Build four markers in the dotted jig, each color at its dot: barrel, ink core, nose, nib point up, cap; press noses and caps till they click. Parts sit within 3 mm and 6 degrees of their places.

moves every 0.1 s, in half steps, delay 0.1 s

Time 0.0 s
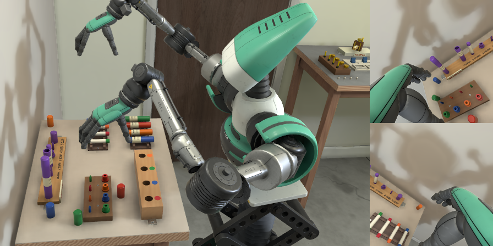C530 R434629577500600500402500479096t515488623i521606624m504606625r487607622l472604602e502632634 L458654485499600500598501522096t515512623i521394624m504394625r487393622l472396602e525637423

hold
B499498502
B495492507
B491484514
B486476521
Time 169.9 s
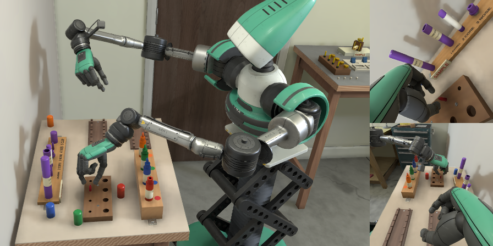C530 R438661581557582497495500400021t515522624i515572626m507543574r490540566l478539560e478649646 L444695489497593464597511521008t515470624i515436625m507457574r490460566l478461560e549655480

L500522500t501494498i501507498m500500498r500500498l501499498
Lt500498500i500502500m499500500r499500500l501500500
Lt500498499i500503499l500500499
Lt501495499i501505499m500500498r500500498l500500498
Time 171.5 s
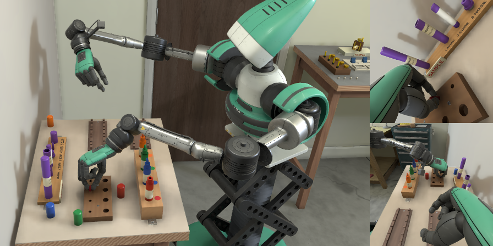C530 R438661581557582497495500400021t515522624i515572626m507543574r490540566l478539560e478649646 L444699489497593464597511521000t515462624i516445624m506456570r490460562l479461556e549658480

L500484502m500500497l500500498
L500476500m500500497r500500497l500500498
L502462500
L506450499m500500497r500499497l500499498
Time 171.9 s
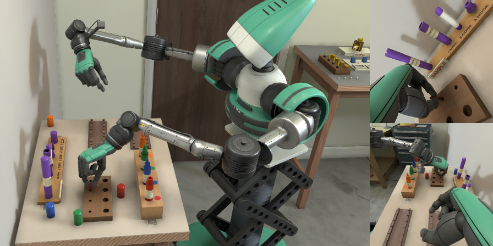C530 R438661581557582497495500400021t515522624i515572626m507543574r490540566l478539560e478649646 L444696489497593464597511521000t515462624i516446625m506456567r490460559l479460554e549657480

L518438496e509468487
L533430490
L551424484m500499498r500499499l500499499
L568426480
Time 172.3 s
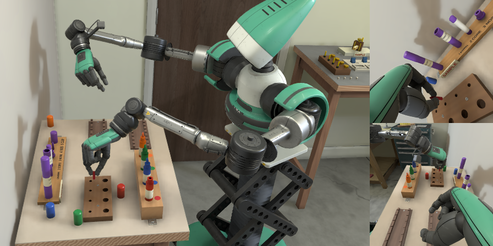C530 R438661581557582497495500400021t515522624i515572626m507543574r490540566l478539560e478649646 L449683488496593464597512521000t515462624i516446625m506456564r490459557l478459552e551651477

L582436475
L591444472r499499499
L595456471e574480456
L599464471
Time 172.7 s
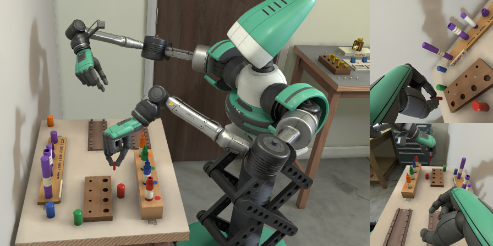C530 R438661580557582497495500400021t515522624i515572626m507543574r490540566l478539560e478649646 L468669482496593464597512521000t515462624i516446625m506455563r490458556l478458551e567646466

L596474473
L586486474
L568498478
L549510485
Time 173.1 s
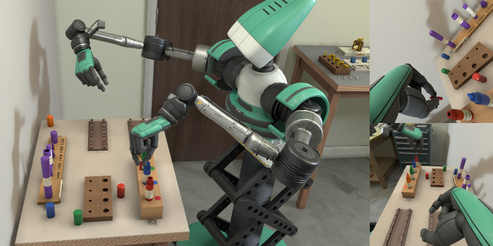C530 R438661581557582497495500400021t515522624i515572626m507543574r490540566l478539560e478649646 L484666478496593464597512521000t515462624i516446625m506455563r490458556l478458551e580646461

L527514493
L512510499
L502506500
hold
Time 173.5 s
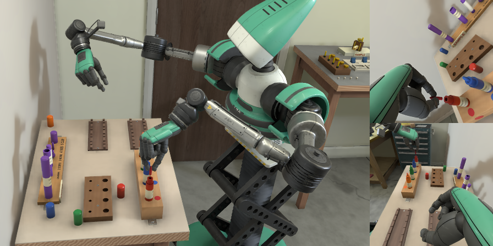C530 R438661580557582497495500400021t515522624i515572626m507543574r490540566l478539560e478649646 L489668477496593464597512521000t515462624i516446625m506455563r490458556l478458551e587647459

hold
hold
L500498502498500498500
L500500502
L500506502498500498500
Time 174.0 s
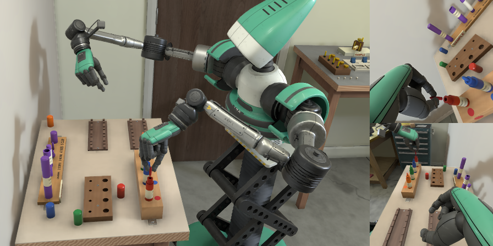C530 R438661580557582497495500400021t515522624i515572626m507543574r490540566l478539560e478649646 L489668477497593464597511521000t515462624i516446625m506455563r490458556l478458551e586647459

L500514500
L500518500
L502518500
L502512502
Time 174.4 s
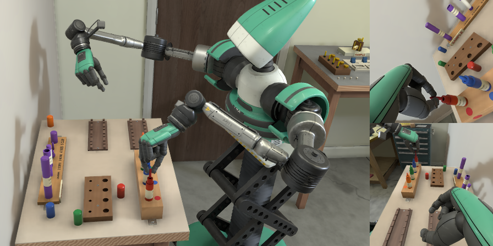C530 R438661581557582497495500400021t515522624i515572626m507543574r490540566l478539560e478649646 L489671477498593463597511521000t515462624i516446625m506455563r490458556l478458551e586648459

hold
L500502500
hold
L500502500498500500500t502489496i502512495r500499500
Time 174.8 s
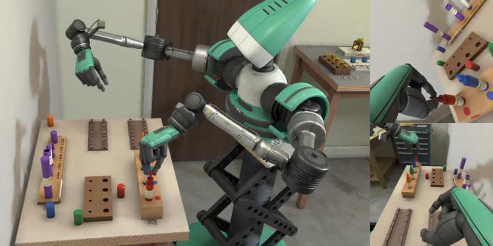C530 R438661581557582497495500400021t515522624i515572626m507543574r490540566l478539560e478649646 L489672477498593463597511521000t515462624i516446625m506455563r490458556l478458551e586648459

L498510502494500497500t503482493i503518491
L498518504489500495500t504481493i504519491
L498522502491500495500i502519491
L500520500t503485494i499513494
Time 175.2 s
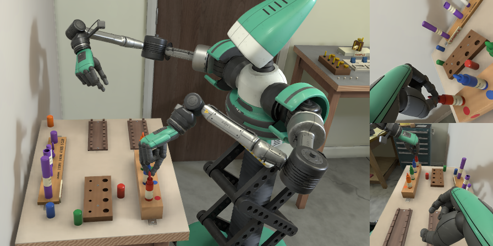C530 R438661581557582497495500400021t515522624i515572626m507543574r490540566l478539560e478649646 L489674477499591460597510521000t514457622i520451622m506455563r490457556l478458551e585649459

Lt505488495i502510496
Lt504505502i498496503m500501512r500503510l501503508
L500508496i496496503
Li498498502
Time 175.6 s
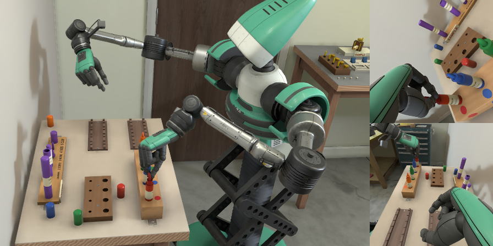C530 R438661581557582497495500400021t515522624i515572626m507543574r490540566l478539560e478649646 L489676478500591458597509520000t511459623i518450624m506457569r490459561l479461555e584649459

Lt505496499i500503498m500500502r500500502
Lt505486496i502513494m500500497r500499498l500499498
L500500498500500500500t505478491i504521489r500500497l501500497
Lt505479492i504521490m500500497r500500497l501499497
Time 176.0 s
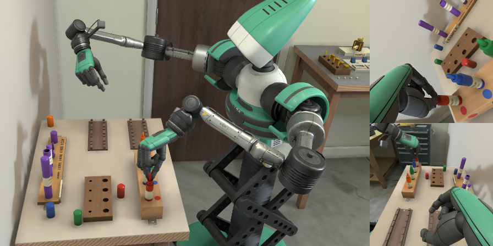C530 R438661581557582497495500400021t515522624i515572626m507543574r490540566l478539560e478649646 L489676478500591458597509520000t512459623i517448625m506456572r490460564l479461558e584649460

Lm500500497r500500497l501499497
Lt505486495i503515494m500500497r500500497
Lt504492497i502509496m500500497l500500498
Lt503495498i500506497r500500498l500500499
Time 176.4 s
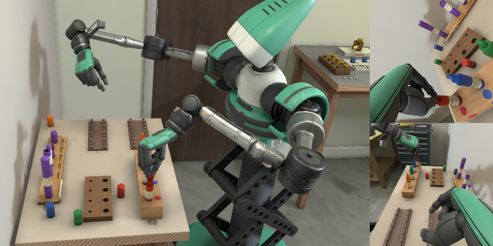C530 R438661581557582497495500400021t515522624i515572626m507543574r490540566l478539560e478649646 L489675478500591458597509520000t513457623i520451625m506456569r490460561l479460555e584649460

L498500500t502500500i497500499m500500501r500500501l500500501
L498496502t502507501i498493501m500500505r500499504l501501503
L500488500t503511501i498488501m500500506r500500504l500501505
L502480498m500500505r500501503
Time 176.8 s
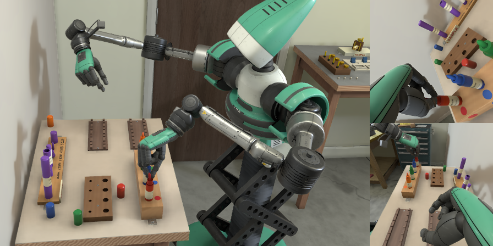C530 R438661581557582497495500400021t515522624i515572626m507543574r490540566l478539560e478649646 L488675478500591458597509520000t514461624i517446625m506456571r490460563l479461556e584649460

L501464494i498493500r500500502
L501460494r500500502l500500501
L502472496
hold
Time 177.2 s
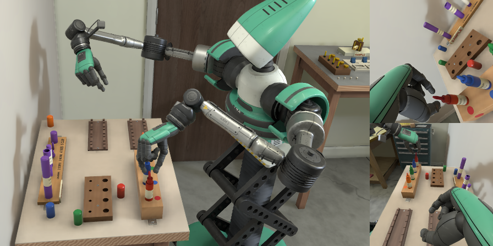C530 R438661580557582497495500400021t515522624i515572626m507543574r490540566l478539560e478649646 L489669477500591458597510520007t515469624i515437625m506456574r490460565l479461559e584647460

hold
hold
L497506494516498496500
L495512489529498491500t499498500i500502500
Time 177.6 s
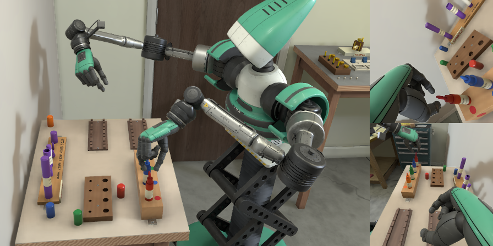C530 R438661581557582497495500400021t515522624i515572626m507543574r490540566l478539560e478649646 L489669477501592461597508521008t515469624i515437625m506456575r490460566l478461559e584647460

L495516489523498491500t500497500
L497516494510500497500t500493498i501507498m500500498r500500498l501499499
L500510500t501500500i500501500m499500500r500500501l501500500
Lt500497499i500504499m500500499r500500499
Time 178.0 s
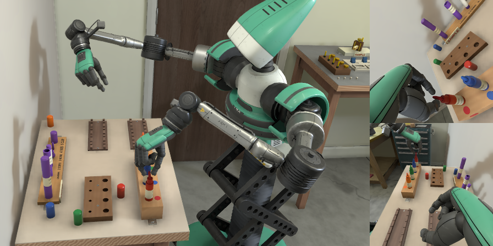C530 R438661580557582497495500400021t515522624i515572626m507543574r490540566l478539560e478649646 L488672476504596471598502522001t515465623i516441624m506456574r490460565l479461559e584648460

Lt500502501i500498501m500500501r500500501l500500501
Lt500499500i500501500
Lt500496499i501504499m500500498r500500498l500500498
Lt500498501i500503501m500500501r500500501l500501500
Lt499498501i500502501m500500501r500500501l500500501
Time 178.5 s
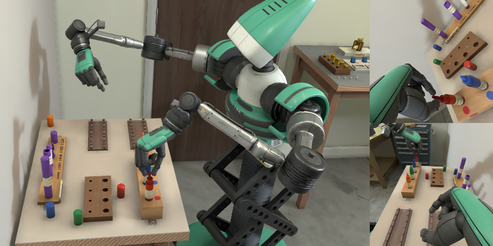C530 R438661580557582497495500400021t515522624i515572626m507543574r490540566l478539560e478649646 L488672476504596471598502522000t516464623i516443624m506456573r490460565l479461559e584649460

Lt500501500i500499500m500500501r500500501l500500501
Lt501497498i501503497m500500498r500499499l500499499
Lt501492497i501507496m500500497r500500497l501500497
Lt501492497i501508497m500500497r500500497
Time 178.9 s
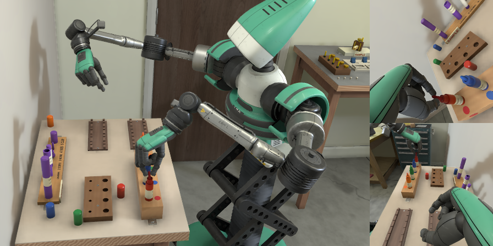C530 R438661581557582497495500400021t515522624i515572626m507543574r490540566l478539560e478649646 L488672476504596471598502522000t515464624i516443625m506456574r490460566l479461559e584649460

Lm500500497r500500497l501500497
L506500503497500508500m500500497r500500497
L509502505496500517500m500500497r500500497l500500498
L508502503498500514500t500493498m500500497r500500497l500500498
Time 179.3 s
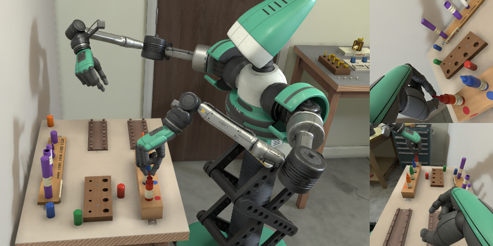C530 R438661581557582497495500400021t515522624i515572626m507543574r490540566l478539560e478649646 L489672476501595469597506522000t515462623i516445624m506456570r490460562l479461556e587649459

L504500502m500500497r500500497l500500498
hold
Lt501493498m500500497r500499498l500499498
hold
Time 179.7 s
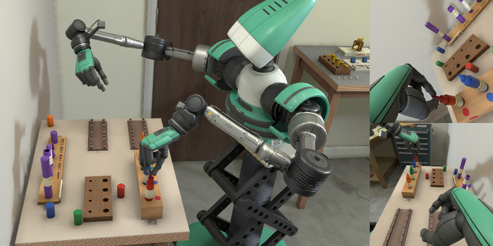C530 R438661580557582497495500400021t515522624i515572626m507543574r490540566l478539560e478649646 L489672476497595469597511522000t515462623i516445624m507456566r491460559l479461553e588650459

hold
L500502498m500499498r499499499l500499499
L500502498
hold
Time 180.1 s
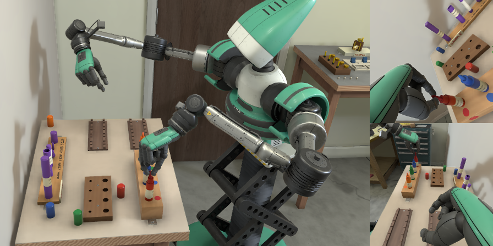C530 R438661581557582497495500400021t515522624i515572626m507543574r490540566l478539560e478649646 L489672476497595469597511522000t515462623i516445624m507455564r490459557l478459552e588650459

Lm500500499r500499499l500499499
hold
hold
L502504500t502488496i502512496r500499500
L504508498t502486495i502514495
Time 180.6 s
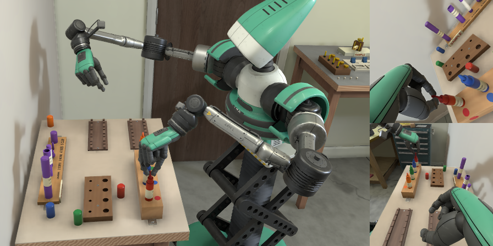C530 R438661581557582497495500400021t515522624i515572626m507543574r490540566l478539560e478649646 L489672476497595469597511522000t515462623i516445624m507455563r490458556l478458551e588650459

L504514498
L502518500t503486495i503515494
L500522500r500500499
L500522500t503486495
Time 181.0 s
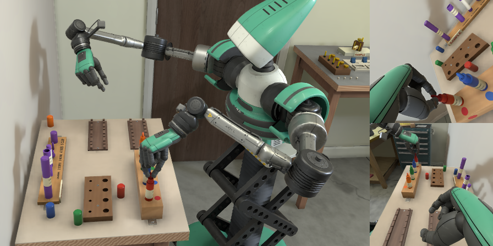C530 R438661581557582497495500400021t515522624i515572626m507543574r490540566l478539560e478649646 L489674476496595469597511522000t515461623i517445625m507455563r490457556l478458551e589650458

L500518500
hold
hold
L500514498
Lt504488496i501514494
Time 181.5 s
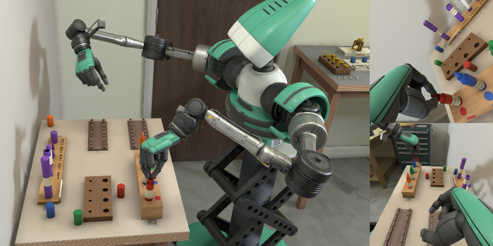C530 R438661581557582497495500400021t515522624i515572626m507543574r490540566l478539560e478649646 L489675476496595469597511522000t514460623i518445625m507455563r490457556l478458551e589651458

L500508498t504490497i501512495
L500502498t503493498i501509497
L500500498t501497499i501503499
L500500500t500500499i501499500
L500500500t500501500i501499500
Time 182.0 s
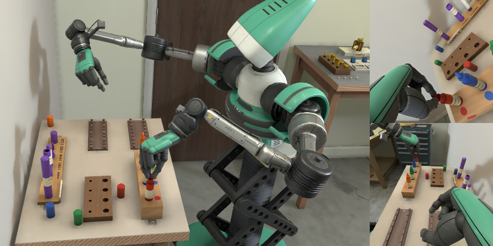C530 R438661581557582497495500400021t515522624i515572626m507543574r490540566l478539560e478649646 L489674476496595469597511522000t514461623i517445625m507455563r490457556l478458551e589651458

L500496500t500501500i501498500
L500480500t500502500i500498500e498486500
L498464500t500502500i500498500
L490454497500502500500t500509500i498491500m500501504r500500503l500501503
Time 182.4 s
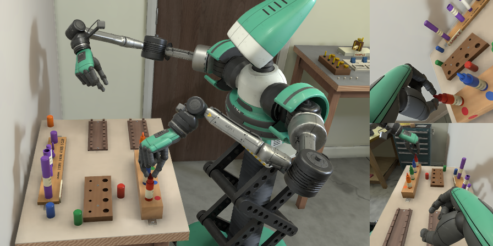C530 R438661580557582497495500400021t515522624i515572626m507543574r490540566l478539560e478649646 L489671476497595469597511522001t514464623i517441625m507455563r490457556l478458551e588649459

L475454493500506498500t500513501i498488500m500501506r500501503
L452462483498508498500t501512501m500500506r500502507l501502506
L429476476498508498500i499494501m500500506r500501504l500501503
L412492471498510498500m500500506l501502503
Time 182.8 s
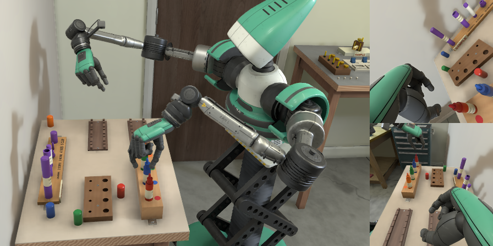C530 R438661581557582497495500400021t515522624i515572626m507543574r490540566l478539560e478649646 L483664474497595468598509518018t514476624i516430625m507456569r490459561l478460555e583647460

L404504468498512498500r500500502l501501503e433494528
L404520468498512498500e431498532
L406532468498512498500r500500502e435502533
L410548470496512498500r500500502l500500501
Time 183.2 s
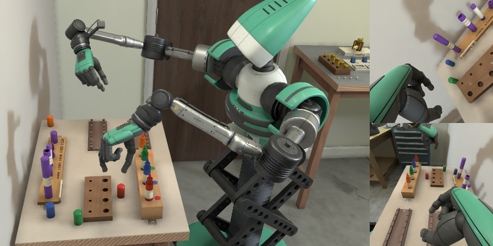C530 R438661581557582497495500400021t515522624i515572626m507543574r490540566l478539560e478648646 L464665467497595468599507510021t515478624i515428626m507456574r490459564l479461558e570646465

L416558471496512498500l500500501
L427570474496510498500
L439580478498510500500r500501501
L456580485498510500500
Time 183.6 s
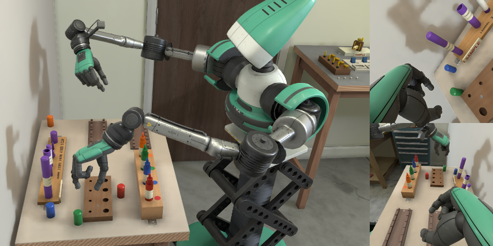C530 R438661581557582497495500400021t515522624i515572626m507543574r490540566l478539560e478649646 L446680461497594467600504501021t515478624i515428626m507456574r490459565l479461559e555650475

L473574491498510500500
L487560495498506500500
L496544498498504500500
L500524500
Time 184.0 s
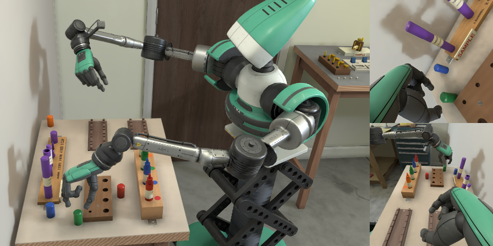C530 R438661580557582497495500400021t515522624i515572626m507543574r490540566l478539560e478649646 L442692459496594466600503497021t515478624i515428626m507456574r490460566l479461559e552655477

L500508500
hold
hold
L500512502
L500522504500502498500t500498501i500504500
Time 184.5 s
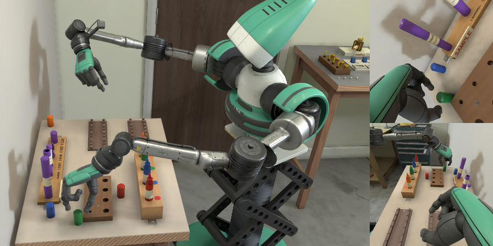C530 R438661581557582497495500400021t515522624i515572626m507543574r490540566l478539560e478649646 L442694459495594466600504496021t515478624i515428626m507456574r490460566l479461559e552656477

L500526504t500498500i500504499
L500518502500500500500t501494499i501508498m500500499r500500498l500499499
L500510500t500499500i500502500m499500501r499500500l500499500
Lt500496499i500504499m499500500
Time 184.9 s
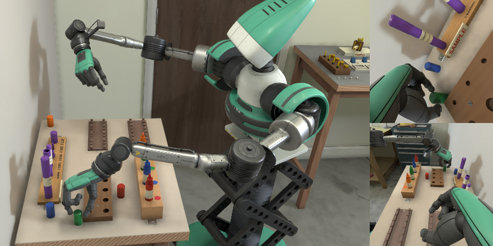C530 R438661580557582497495500400021t515522624i515572626m507543574r490540566l478539560e478649646 L442698460496594466600503496013t515474624i516435625m507456573r490460565l479461559e552658478

Lt500493499i500507499m500500497r500499498l500500498
Lt500498500i500501500m500500501r500500501l500501500
Lt500502501i500497501m500500501
Lt500499500i500501500m500500501r500500501
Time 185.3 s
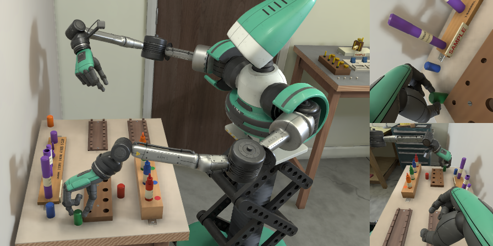C530 R438661580557582497495500400021t515522624i515572626m507543574r490540566l478539560e478649646 L442699460496594466600503496012t515472624i516435625m506456574r490460566l478461559e552658478

Lt501492498i501508498m500500497r500500497l501499498
Lt501489497i501511497
Lm500500497r500500497l501499497
Lt500491498m500500497r500500497l501500498
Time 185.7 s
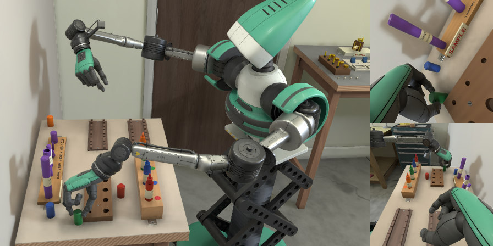C530 R438661580557582497495500400021t515522624i515572626m507543574r490540566l478539560e478649646 L442699460496594466600503496009t516470623i516437625m506456571r490460563l479460557e552658478

L502496500m500500497l500500498
L502490500m500500497r500500497l500500498
L500478500t501491498i501509498m500500497l500500498e500486500
L500468500m500500497r500499497l500499498e498480500
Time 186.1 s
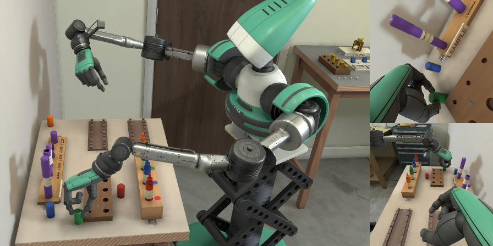C530 R438661580557582497495500400021t515522624i515572626m507543574r490540566l478539560e478649646 L442697460496594466600503496009t515470624i516437625m506456567r490460560l479460554e552657477

L502456504e500476498
L507448509m500500497r500499498l500499498
L516434518
L526426531m500499498r500499498l500499498
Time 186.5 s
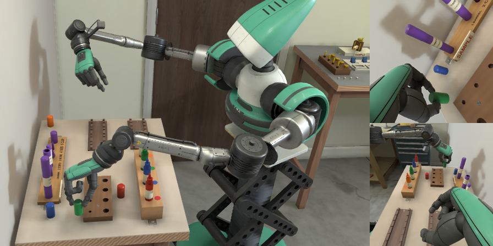C530 R438661580557582497495500400021t515522624i515572626m507543574r490540566l478539560e478649646 L443687462496594466600503495009t515470624i515437625m506456564r490459557l478459552e553653476

L539424546
L547430557
L553438565r499498499
L558446570e530476479
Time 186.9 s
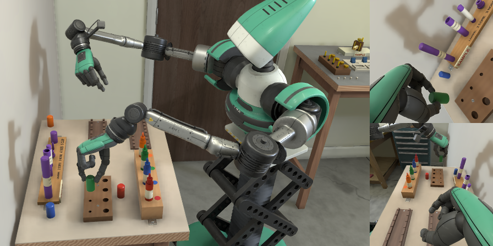C530 R438661581557582497495500400021t515522624i515572626m507543574r490540566l478539560e478649646 L452672472495594465600504496009t515470624i515437625m506455563r490458556l478458551e559648472

L560454574e530476481
L563460576502500498500
L563464580
L565468579
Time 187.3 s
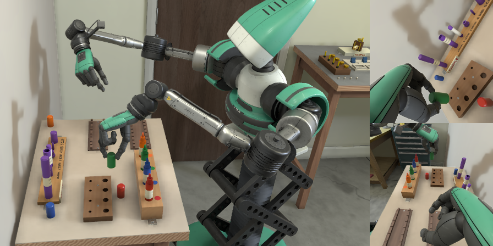C530 R438661580557582497495500400021t515522624i515572626m507543574r490540566l478539560e478649646 L463665486495594466600504496009t515470624i515437625m506455563r489457556l478458551e563645469

L565476581
L565482579
L558488574e504486500
L549494563
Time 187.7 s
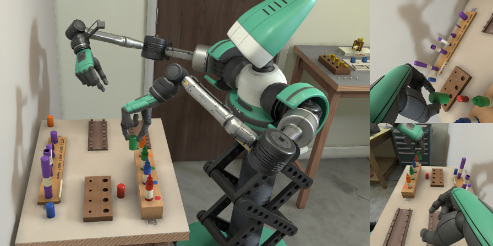C530 R438661581557582497495500400021t515522624i515572626m507543574r490540566l478539560e478649646 L477660504495594466600504495009t515470624i515437625m506455563r489457556l478458551e566642468

L537504546
L526512531
L512512515
L505508506
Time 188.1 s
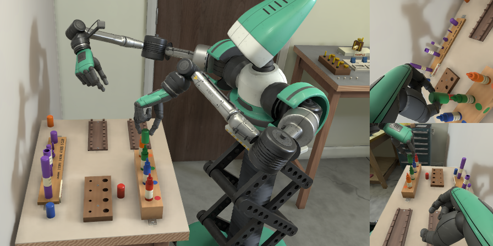C530 R438661581557582497495500400021t515522624i515572626m507543574r490540566l478539560e478648646 L482661511495594466600503496009t515470624i515437625m506455563r489457556l478458551e565641468

hold
L500500500
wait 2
L498504502
L498510502
